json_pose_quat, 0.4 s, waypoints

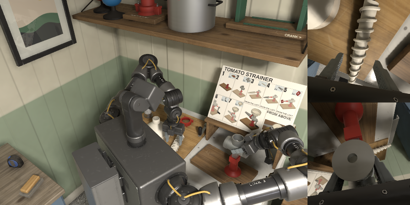R 529 -68 193, -15 69 -70, -98 -20 2, 56. L 381 236 91, 0 0 -100, 54 -84 0, 66. Base. Camera -235 -622 1076, 42 71 -56, 84 -54 -6
{"right": {"position": [0.529, -0.068, 0.193], "rotation": [0.238, -0.713, 0.586, 0.303], "gripper": 0.056}, "left": {"position": [0.381, 0.236, 0.091], "rotation": [0.002, 0.959, 0.282, 0.001], "gripper": 0.066}, "base": [0.000, 0.000, 0.000]}

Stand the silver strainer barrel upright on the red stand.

{"right": {"position": [0.529, -0.068, 0.179], "rotation": [0.240, -0.713, 0.586, 0.302], "gripper": 0.046}, "left": {"position": [0.380, 0.236, 0.091]}, "base": [0.000, 0.000, 0.001]}
